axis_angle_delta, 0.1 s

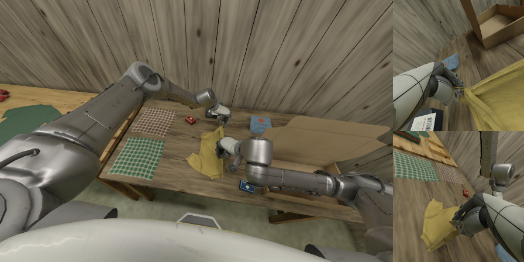R 432 -65 178, 0 0 -100, 78 63 0, 0, tips 19 53 130, 27 62 136, 5 58 134, -12 54 132. L 691 -66 113, 0 0 -100, -26 97 0, 0, tips 19 -54 130, 29 -60 135, 7 -57 134, -11 -54 131. Base. Head 9 52. Camera 131 10 734, 61 9 -79, 15 -99 0

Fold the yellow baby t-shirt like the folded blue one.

right position: -0.1 -0.9 -1.0; rotation: 0.12 -0.40 -0.91 1.1; thumb: 0.3 2.6 -1.6; index: -0.6 -2.4 -1.1; middle: 0.0 -0.9 -0.5; ring: 0.0 0.0 0.0
left position: 0.0 -0.9 -0.9; rotation: -0.59 -0.80 0.04 0.2; thumb: 0.3 -2.6 -1.6; index: -0.8 2.1 -1.0; middle: -0.1 1.0 -0.5; ring: 0.0 -0.1 0.0
base: 0.0 0.0 0.0
